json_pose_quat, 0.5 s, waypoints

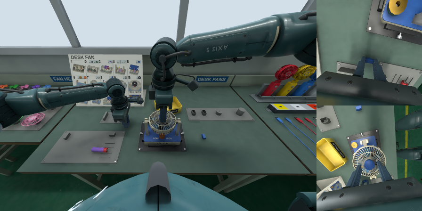R 386 -17 163, -1 -1 -100, -100 0 1, 46. L 453 161 24, 1 0 -100, -100 1 -1, 23. Base. Head 0 42. Camera 113 0 449, 74 0 -67, 0 -100 0
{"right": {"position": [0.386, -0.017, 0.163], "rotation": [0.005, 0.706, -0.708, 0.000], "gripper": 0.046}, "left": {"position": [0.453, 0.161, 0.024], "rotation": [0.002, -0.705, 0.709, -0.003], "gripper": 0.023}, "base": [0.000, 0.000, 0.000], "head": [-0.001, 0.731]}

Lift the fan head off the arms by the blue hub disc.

{"right": {"position": [0.387, -0.017, 0.154], "rotation": [0.004, 0.706, -0.708, 0.000]}, "left": {"position": [0.453, 0.161, 0.019], "rotation": [0.002, -0.705, 0.709, -0.002], "gripper": 0.011}, "head": [-0.001, 0.730]}
